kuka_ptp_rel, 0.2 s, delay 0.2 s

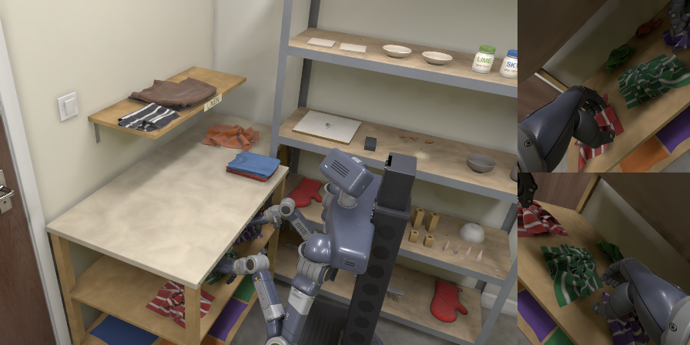R joints -57 7 56 129 7 -83 -14, 442 -140 591, 25 7 -96, 93 24 26, 45, tips 15 17 125, 21 77 126, 4 77 125, -13 77 122, -27 79 109. L joints 71 38 -92 129 19 -73 28, 440 138 589, 25 -6 -97, -93 26 -25, 45, tips 14 -17 124, 21 -77 125, 4 -77 125, -13 -77 122, -28 -79 109. Torso joints 221. Base. Camera -35 1341 1837, 25 -83 -50, -94 -33 7

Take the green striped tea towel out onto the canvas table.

R: PTP_REL {A1 1.60, A2 -1.05, A3 1.17, A4 -0.29, A5 4.03, A6 0.57, A7 -2.61}
R: GRIP(41.1)
R: SET_thumb({thumb_x -0.1, thumb_y 1.1, thumb_z 0.0})
R: SET_index({index_x 0.0, index_y -1.0, index_z 0.0})
R: SET_middle({middle_x 0.0, middle_y -1.0, middle_z 0.0})
R: SET_ring({ring_x 0.0, ring_y -1.1, ring_z 0.0})
R: SET_little({little_x 0.0, little_y -1.6, little_z 0.0})
L: PTP_REL {A1 -6.49, A2 -1.58, A3 1.09, A4 -0.17, A5 -3.93, A6 -3.59, A7 3.08}
L: GRIP(37.2)
L: SET_thumb({thumb_x 0.4, thumb_y -3.1, thumb_z 0.0})
L: SET_index({index_x 0.0, index_y 3.3, index_z 0.0})
L: SET_middle({middle_x 0.0, middle_y 3.3, middle_z 0.1})
L: SET_ring({ring_x 0.0, ring_y 2.6, ring_z 0.0})
L: SET_little({little_x 0.0, little_y 2.1, little_z 0.0})
